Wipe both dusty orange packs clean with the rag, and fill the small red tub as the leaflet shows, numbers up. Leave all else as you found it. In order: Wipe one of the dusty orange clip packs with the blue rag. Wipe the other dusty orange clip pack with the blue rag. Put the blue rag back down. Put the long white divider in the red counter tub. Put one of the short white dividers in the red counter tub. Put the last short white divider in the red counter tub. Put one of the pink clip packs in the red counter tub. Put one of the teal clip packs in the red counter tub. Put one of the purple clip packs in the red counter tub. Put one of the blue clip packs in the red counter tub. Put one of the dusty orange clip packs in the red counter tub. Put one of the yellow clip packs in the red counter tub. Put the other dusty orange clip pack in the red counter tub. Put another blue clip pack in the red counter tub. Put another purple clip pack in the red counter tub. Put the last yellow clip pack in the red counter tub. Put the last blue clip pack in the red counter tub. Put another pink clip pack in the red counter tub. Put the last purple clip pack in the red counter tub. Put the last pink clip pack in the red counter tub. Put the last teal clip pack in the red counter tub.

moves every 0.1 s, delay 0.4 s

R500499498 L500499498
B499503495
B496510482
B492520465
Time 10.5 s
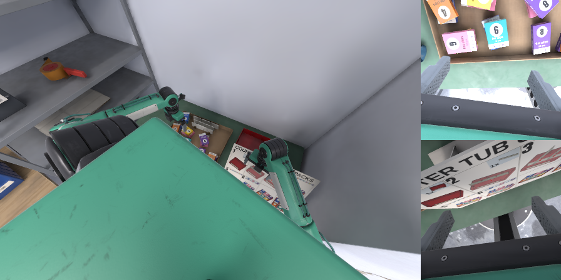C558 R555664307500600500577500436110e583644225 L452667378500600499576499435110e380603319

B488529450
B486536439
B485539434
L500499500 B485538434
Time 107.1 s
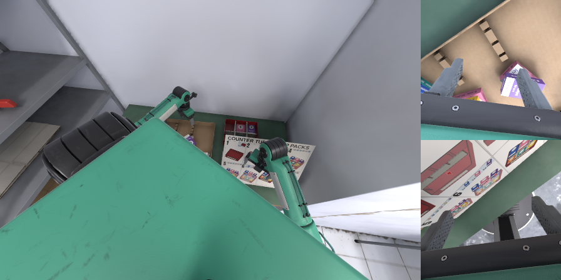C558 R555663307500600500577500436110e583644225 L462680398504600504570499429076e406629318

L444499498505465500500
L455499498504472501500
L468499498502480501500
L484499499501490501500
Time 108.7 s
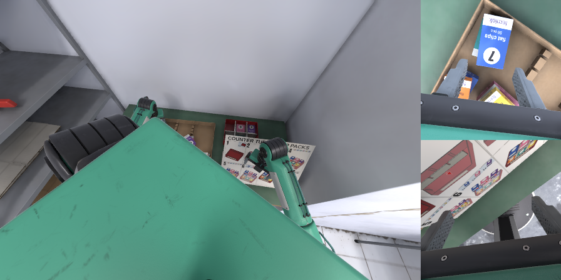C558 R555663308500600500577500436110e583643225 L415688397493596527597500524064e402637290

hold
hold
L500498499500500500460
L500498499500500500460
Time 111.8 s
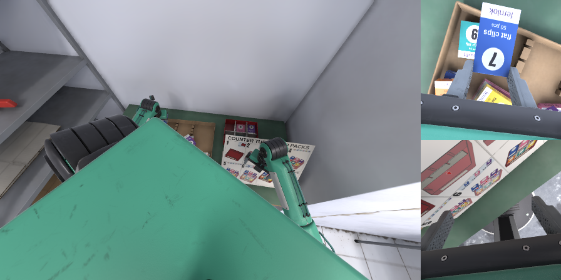C558 R555663308500600500577500436110e583643226 L425683398499595530600501501048e400635290

L546497500494538504500
L545496500495539504500e512490540
L545496501496539504500e518492539
L545496501496538505500e522493538
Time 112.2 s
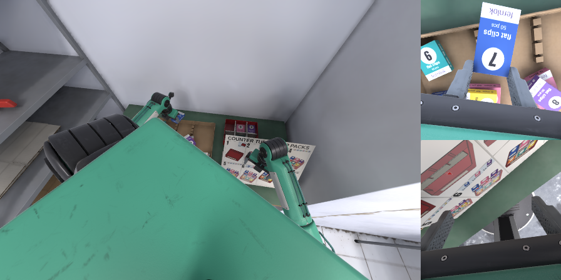C558 R555663308500600500577500436110e583643225 L444681399510598519585501448048e396629303

L544496502498538506500e525494537
L543496501499538506500
L543496502500538506500
L542495503500537506500
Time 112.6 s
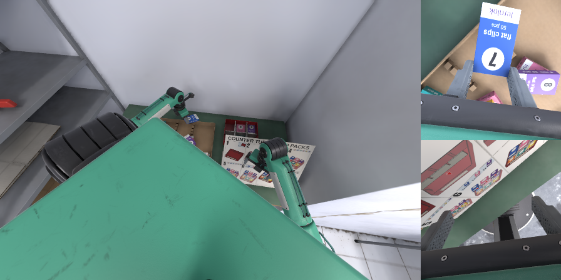C558 R555664307500600500577500436110e583644225 L463680399511599505543500410048e400625319

L542495503501537506500
L543495503502537506500
L544496503503538505500
L544495504504538505500
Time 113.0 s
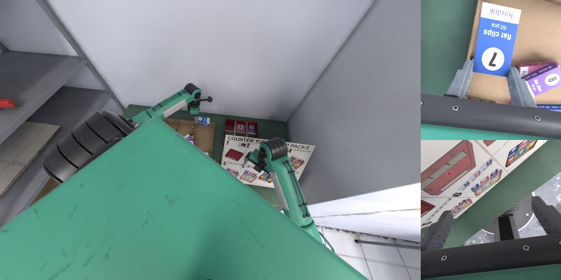C558 R555663307500600500577500436110e582643225 L481679401502600500489500401048e411622334

L544495505505538504500
L544495505506537503500
L545496504506538503500e532498510
L545495504506538502500
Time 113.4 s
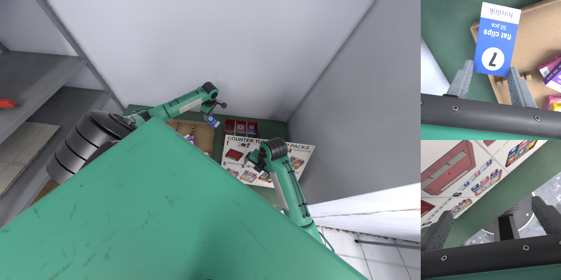C558 R555663307500600500577500436110e582643225 L499677403494600504438499422048e425620344

L544495504506535501500
L541495504506533500500
L532496502505526500500
L523497501503519500500
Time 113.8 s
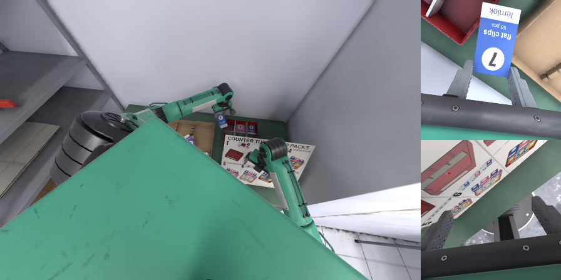C558 R555663307500600500577500436110e582644225 L518676406494599515406500466048e438618350

L512498500502510499500
L504498499501504499500
hold
hold
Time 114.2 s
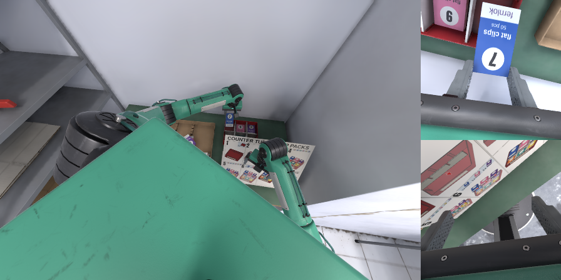C558 R555663307500600500577500436110e582644225 L533675408502597523400499509048e447616353

L500498499
hold
L500504499
L500514498
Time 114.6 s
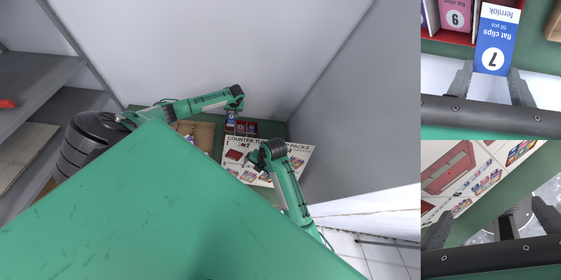C558 R555663307500600500577500436110e582644225 L535675408504597524401500515048e449616354

L500526497
L500535497
L500535496
L500525495
L500512496500500500510
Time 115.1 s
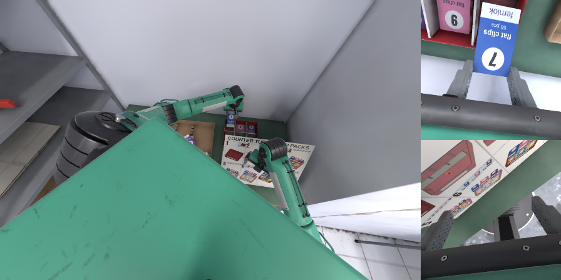C558 R555663307500600500577500436110e582644225 L535677408504597524401500515048e449617353

L500504497500500500509
hold
hold
hold
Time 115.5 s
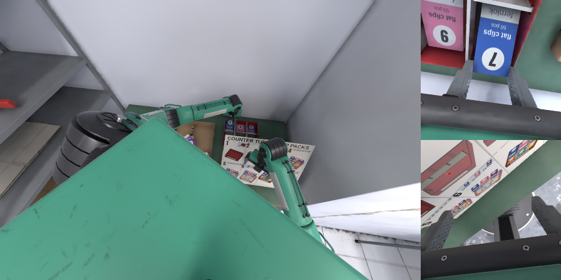C558 R555663307500600500577500436110e582644225 L535691407504597524401500515048e452620350

hold
L500487499
L497476498500498500519
L484469495499488500500
L470472490497477500500
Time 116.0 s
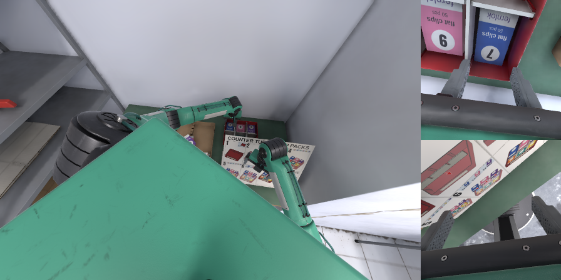C558 R555663307500600500577500436110e582644225 L535693407504597524401500515057e452621350

L457481486496468500500
L451493483495463499500
L448499482495460499500
L448499483496460498500
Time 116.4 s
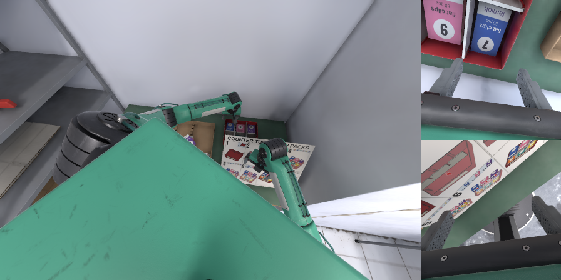C558 R555663307500600500577500436110e582644225 L531683406501597523400500503076e448619351

L448499482496460498500e465507481
L449499482496461497500e466506479
L450499482496460497500
L450498483497460496500
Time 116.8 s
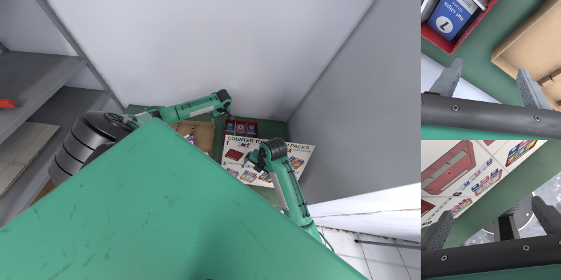C558 R555663307500600500577500436110e582644225 L511681399492599515412501452076e434620347

L450499483498460496500
L452499483499461496500
L452498483499461496500
L452498484500461495500e466499464
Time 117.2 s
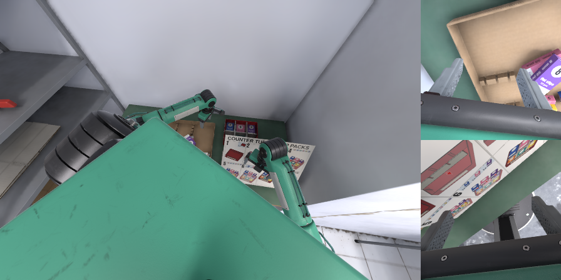C558 R555663307500600500577500436110e582644225 L493681393492599506447501415076e418622339

L452498485501461495500e469501460
L452499485502461496500e473502457
L451498485502461496500e477503454
L450498485503461497500
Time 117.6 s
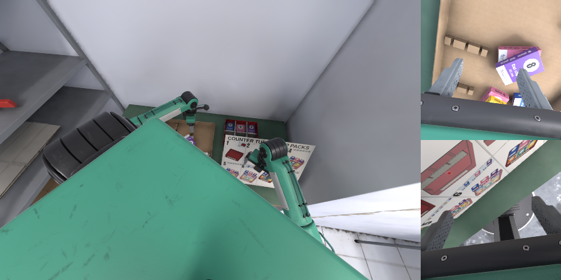C558 R555663307500600500577500436110e582644225 L469680386498600500510500400076e401621326

L451498486504461497500
L451499486504461498500
L450499486504461498500
L450498486505461499500
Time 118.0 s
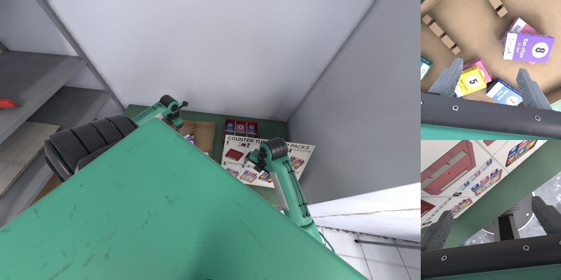C558 R555663307500600500577500436110e583643225 L449680380504600503562500422076e389621308

L451498486505462499500
L454498487505465500500
L464499490504473501500
L475499492502481501500
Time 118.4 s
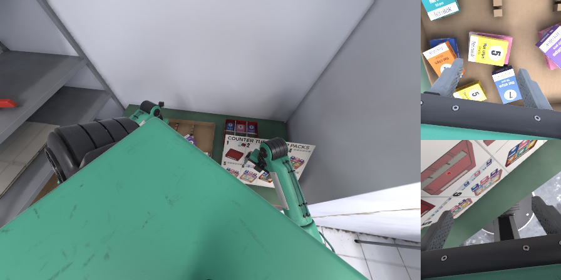C558 R555663308500600500577500436110e583643225 L430680375504599509593500462076e386624286

L487499496501490500500
hold
hold
L501499498500500501500
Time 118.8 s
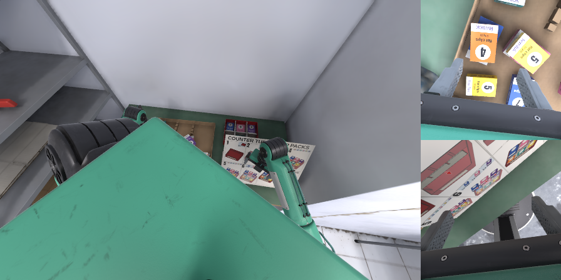C558 R555663308500600500577500436110e583643226 L410680370498599517599500514076e389628271

hold
hold
L500503499505500501484
L500508499511500502500
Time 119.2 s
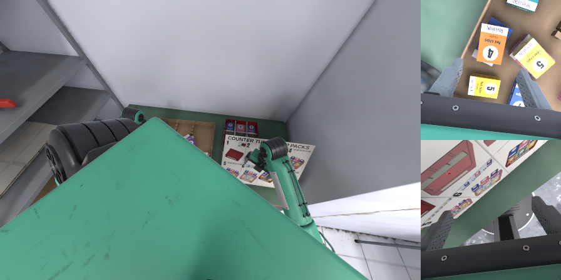C558 R555663308500600500577500436110e583643226 L408680370497599517598500520076e390629269

L500516498520500504500
L500521497526501505500
L500526496525501505500
L500529497519501504500
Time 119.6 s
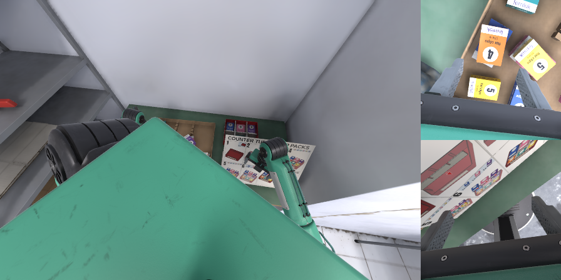C558 R555663308500600500577500436110e583643225 L408681370495598521598500520064e391629267

L500528498511500502500
L500522499
L500513500
L500506499500500500460
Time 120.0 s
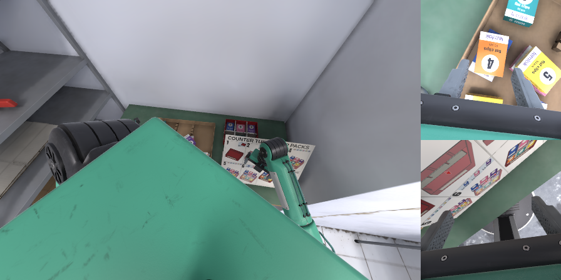C558 R555663308500600500577500436110e583644226 L408691369490585551598500520060e400632251

L500500498500500500460
L500499498500500500460
L500499498501500500490
L500499499501500500490
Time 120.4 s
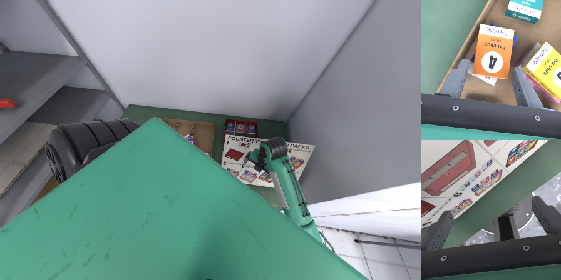C558 R555663308500600500577500436110e583643226 L408700369489582556598500520060e406635247

L500499499500500500490
hold
hold
hold
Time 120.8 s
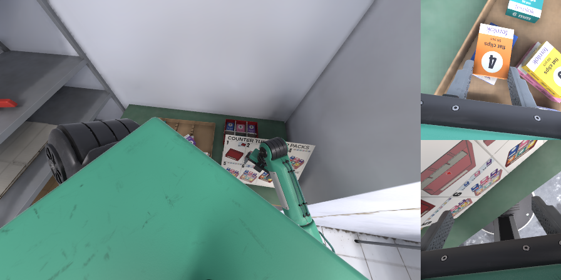C558 R555663308500600500577500436110e583643226 L409700369489582557598500520048e406635247

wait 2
L500488498
L502476498500501500500
L508462500499505500500
L517456502498512500500
L532466505495523500500
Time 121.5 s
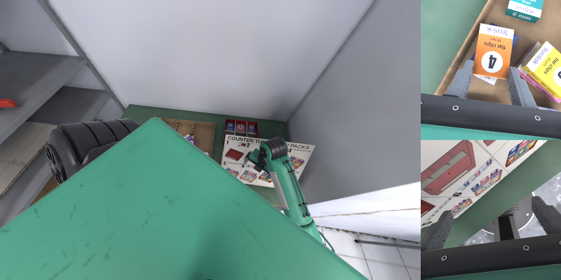C558 R555663308500600500577500436110e583643226 L408700369489582556598500520048e406635247

L545483506492532500500
L551494507491537501500
L552497506491539502500
L551498505492538503500
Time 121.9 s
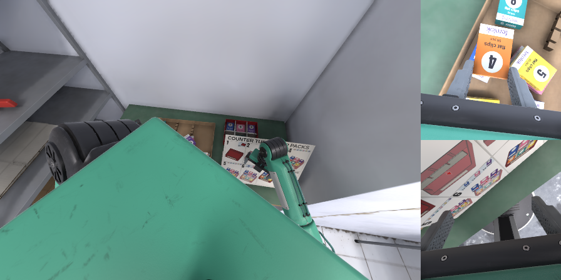C558 R555663308500600500577500436110e583643226 L411686370493583556599500512048e399631247

L550497504492538504500
L549497504493539505500e489480571
L547497504493538506500e498483571
L547497504495538507500e506485571
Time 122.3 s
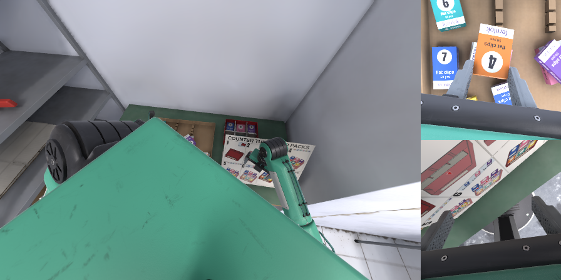C558 R555663308500600500577500436110e583643226 L431682373516589543593501463048e381620265

L546496504496538507500e514488569
L544496503497538508500e522493563
L543496503498538509500e530500557
L543496503500537508500e535507548
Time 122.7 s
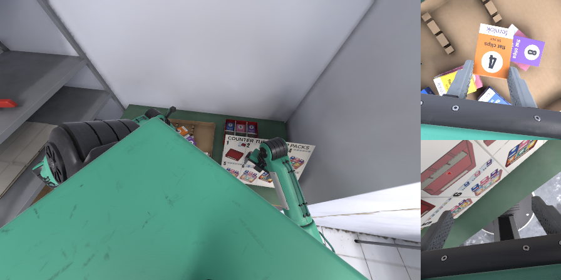C558 R555663308500600500577500436110e583643226 L451681375528594521560500420048e376611294

L543495503501537508500e540512540
L543495502502537508500e544515534
L543495501503537508500e545515530
L544496501504537507500e546514527
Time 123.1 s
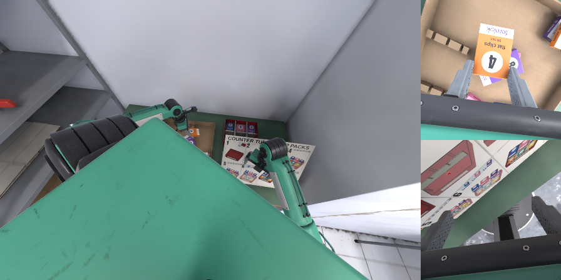C558 R555663307500600500577500436110e583643225 L470680377522597502508500400048e384609320

L544495501505537507500e545512524
L545495501506537506500e544509521
L545495501507537505500e544507519
L545495502508537504500
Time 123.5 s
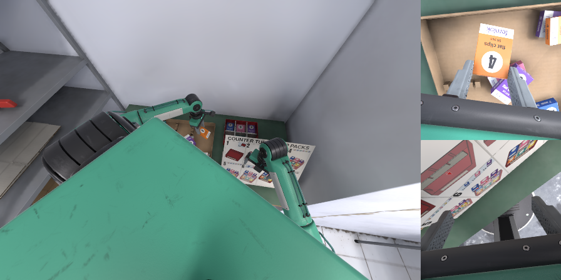C558 R555664307500600500577500436110e583644225 L488678378509599495455500411048e402614335

L546495502508537502500
L545495501508536501500
L542496501508534501500
L534496501506526500500
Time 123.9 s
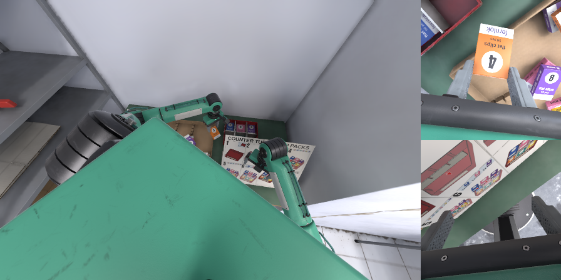C558 R555663307500600500577500436110e582643225 L506677379499600501415499447048e420618344

L523497500504518499500
L511497499502509499500
hold
hold
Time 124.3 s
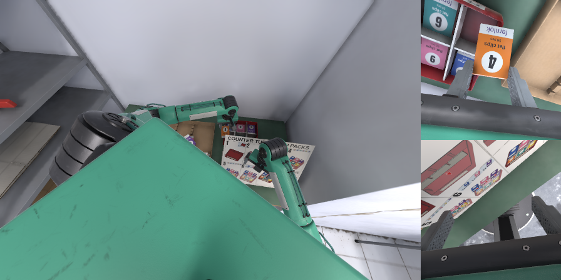C558 R555663307500600500577500436110e582644225 L525675381499599514400500498048e435618350

hold
L501499499
hold
L500505498
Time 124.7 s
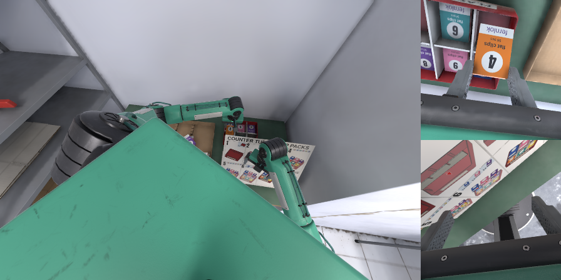C558 R555663307500600500577500436110e582644225 L531675381502599517401500514048e438617351

L500515498
L500526497
L500535497
L500535497
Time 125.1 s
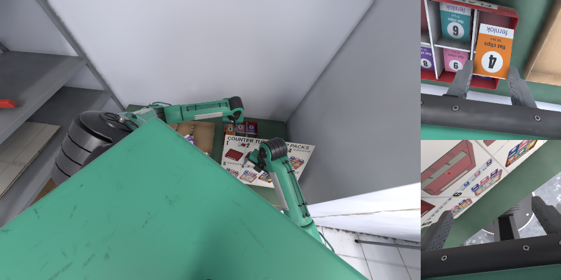C558 R555663307500600500577500436110e582644225 L532675381502599517401500514048e439617351

L500525497
L500513497501500500510
L499504497501500500509
hold
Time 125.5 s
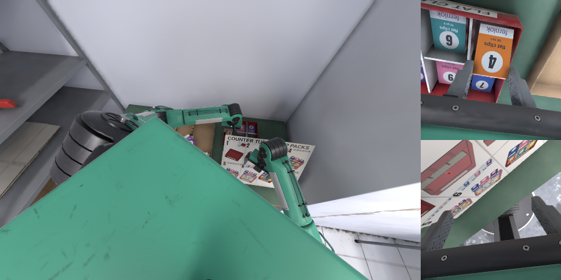C558 R555663307500600500577500436110e582644225 L531688381502599517401500514048e440620349

hold
L500499499
hold
hold
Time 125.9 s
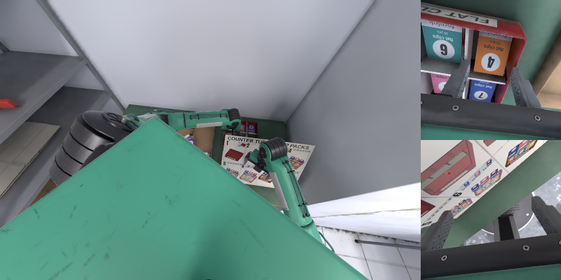C558 R555663307500600500577500436110e582644225 L531693380502598518401500514057e441623347

hold
L500487499
L498476499500498500519
L491470499499488500500
L481472497498476500500
L474482496497467500500e487505492
L470493496497462499500
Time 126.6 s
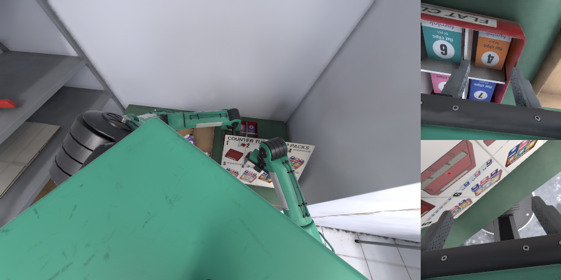C558 R555663307500600500577500436110e582644225 L531691380502598517401500514057e440622347

L470499496497460499500
L470499496497459499500
L471499496497460499500
L471499496498460498500
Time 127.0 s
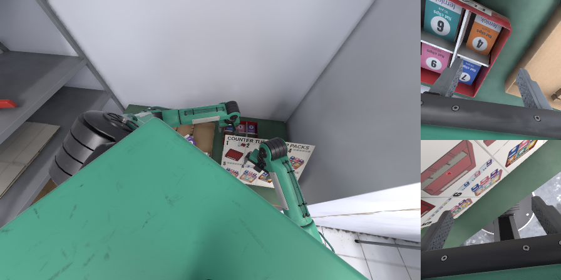C558 R555663307500600500577500436110e582644225 L526681380499599516400500490076e435621347

L471499496498460498500
L470499496499460498500
L471498496499460497500
L472498496500460497500
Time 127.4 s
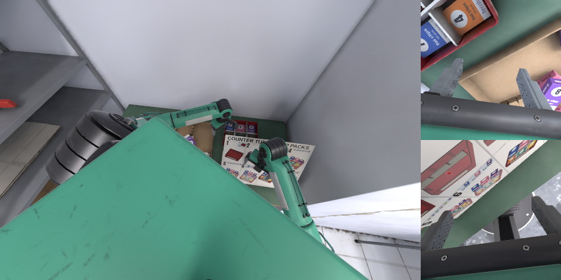C558 R555663307500600500577500436110e582644225 L512681378493599507427500431076e428624341

L472499497500460497500
L472499497500460497500e484509474
L472499497501460497500
L472498497502460497500
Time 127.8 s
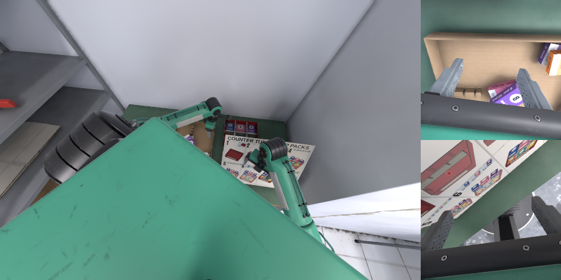C558 R555663307500600500577500436110e582644225 L500681377495600502478500402076e419627334

L471498498502460497500
L471499498502460497500
L471499498502459498500
L471498498503459499500
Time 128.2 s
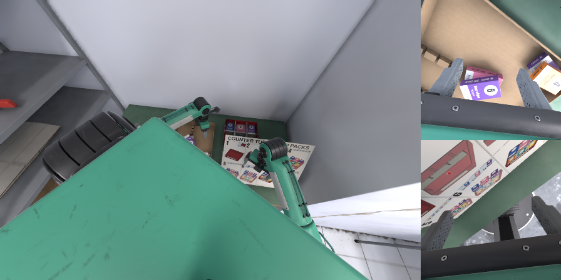C558 R555664307500600500577500436110e582644225 L488681376499600500536500407076e411630323

L471498498503460499500
L470499498504460499500
L469499498504460500500
L469498498503460501500
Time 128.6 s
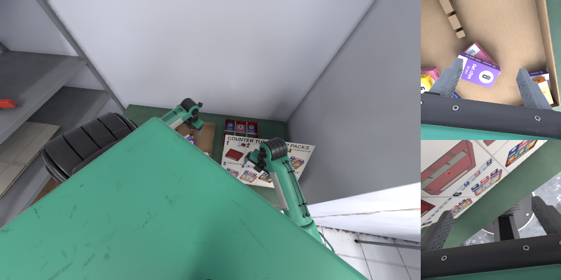C558 R555664308500600500577500436110e583644225 L476681376503600503583499444076e406634310

L470498498503460501500
L470499498504460501500
L469499497504460502500
L469498497503460502500
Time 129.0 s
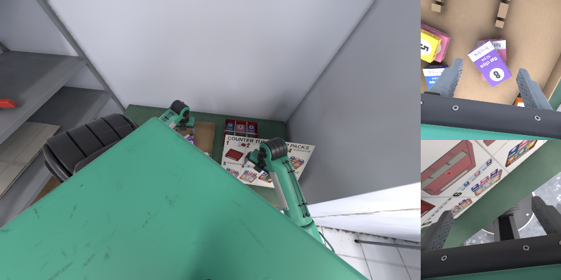C558 R555664308500600500577500436110e582644225 L463681376501600508600500499076e407638296

L471498497503462502500
L474498497503465502500
L478498497502472502500
L484498497501479502500
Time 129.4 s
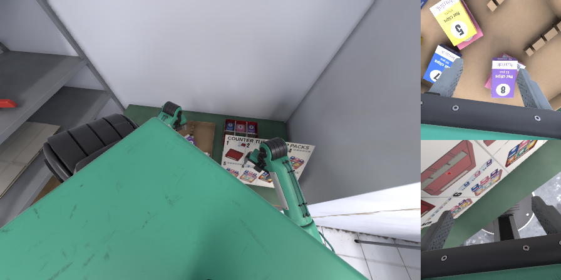C558 R555664308500600500577500436110e582644225 L450681375493599511583500555076e413643286

L491499498500488501500
L497499499500496501500
hold
hold
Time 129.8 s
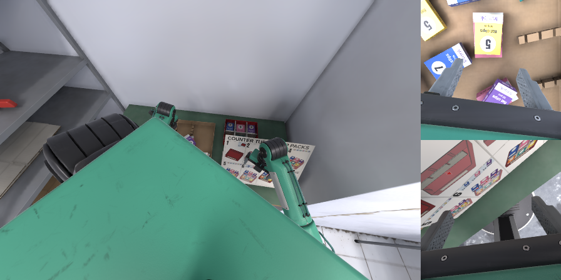C558 R555664308500600500577500436110e582644226 L439680374486599508547499589076e421647282

L501503499502501505488
L501508499504501510500
L501515499508501518500
L500521500510500523500e497500494
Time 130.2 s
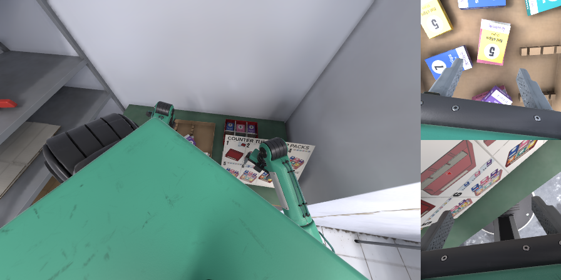C558 R555664308500600500577500436110e582643225 L437680374484598506537500593076e423648282

L501527500509500522500e499500497
L501530500507501517500
L501527500505501510500
L500521499
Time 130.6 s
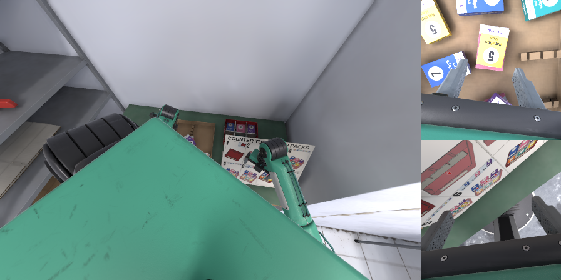C558 R555664308500600500577500436110e583643225 L437684374470595512537500593064e423648280

L500512498
L500505498500500499460
L500501499500500500460
L500499499500500500460
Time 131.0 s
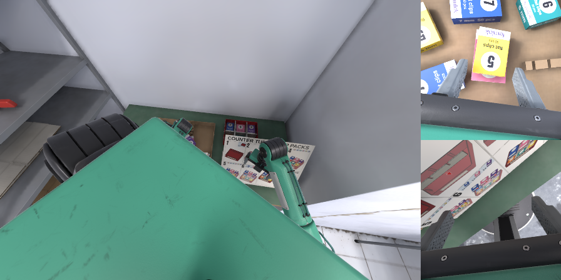C558 R555664308500600500577500436110e582643226 L437696375447582522538500592064e423648279

L501498499500500500490
L500499499500500500490
L500499499500500500490
L500499499500500500490
